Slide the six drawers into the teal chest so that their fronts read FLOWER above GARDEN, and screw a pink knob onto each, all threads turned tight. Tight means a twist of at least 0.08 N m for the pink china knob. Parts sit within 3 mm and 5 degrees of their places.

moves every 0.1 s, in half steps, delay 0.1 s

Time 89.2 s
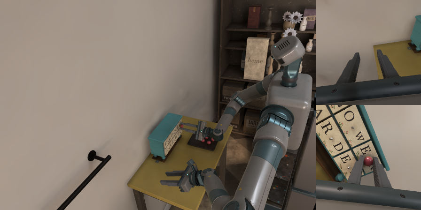C532 R512760587412500548538438569025e625737617 L481741456421543544549500587048e545672352

R501498503359500574500e549548470
R501498503359500576500
R501498503359500576500e544544466
R501498503359500576500
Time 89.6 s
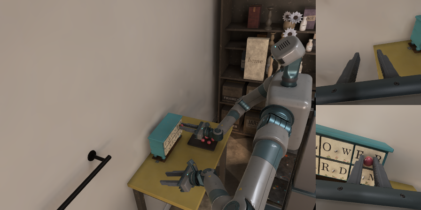C532 R512760587412500548547522586025e633745611 L481741456421543544549500587048e545672352

R501498503359500576500e541542463
R501498503359500576500
R501498503359500576500
R501498503359500576500e537538452
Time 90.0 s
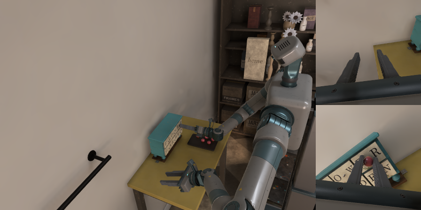C532 R512760587412500548521590539025e640752605 L481741456421543544549500587048e545672352

R501498503359500576500
R501498503359500576500
R501498503359500576500e532536442
R501498503359500576500
